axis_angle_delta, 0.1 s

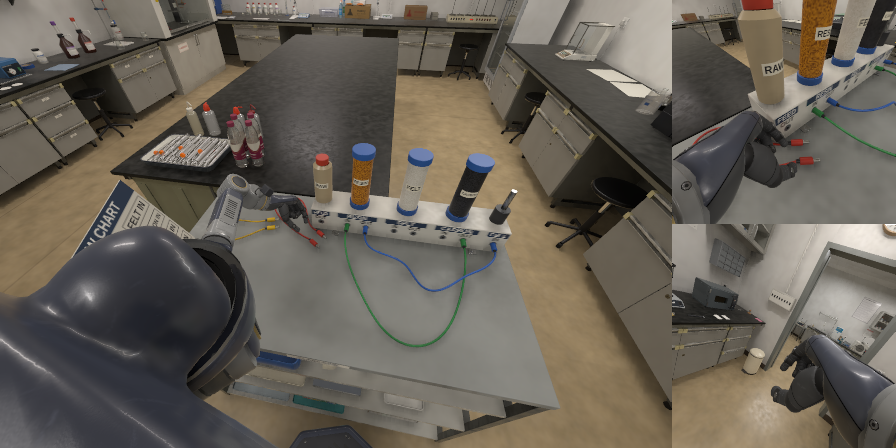R 198 -540 262, -11 -54 -84, -56 -66 50, 15, tips 15 26 124, 15 69 126, 7 43 74, -10 40 66, -22 39 59. L 484 513 78, 6 -55 -84, -99 -12 0, 16, tips 15 -25 125, 15 -68 125, 6 -44 75, -10 -41 66, -22 -40 60. Base. Head 39 46. Camera 96 52 692, 54 44 -72, 63 -78 0

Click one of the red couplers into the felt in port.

right position: 0.0 0.0 0.0; gripper: 1.6; thumb: 0.0 0.0 0.1; index: 0.0 0.0 0.0; middle: 0.0 0.0 0.0; ring: 0.0 0.0 0.0; little: 0.0 0.0 0.0
left position: 0.1 -0.3 -1.7; rotation: 0.51 -0.55 0.66 0.4; thumb: 0.0 0.0 0.0; index: 0.0 0.0 0.0; middle: 0.0 0.0 -0.1; ring: 0.0 0.0 0.0; little: 0.0 0.1 0.0
base: 0.0 0.0 0.0
